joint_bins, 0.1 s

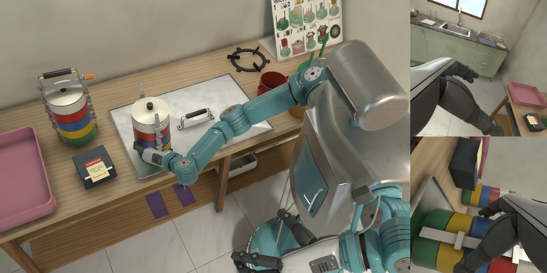R joints 62 8 -60 69 -25 -105 28, 621 -237 110, -5 -85 -52, 97 -17 17, 96, tips 15 -12 123, 21 104 125, 4 109 125. L joints 31 112 23 112 113 -62 92, 436 317 545, 44 -72 -54, -82 -57 10, 96, tips 15 12 123, 21 -106 124, 4 -106 125. Torso joints 272. Base. Camera 596 559 1137, -12 -62 -77, -99 15 4

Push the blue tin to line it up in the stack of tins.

128 128 128 128 128 128 128 255 128 128 128 128 128 128 128 125 129 128 128 128 128 128 128 128 255 128 128 128 128 128 128 128 128 128 128 128 128 128
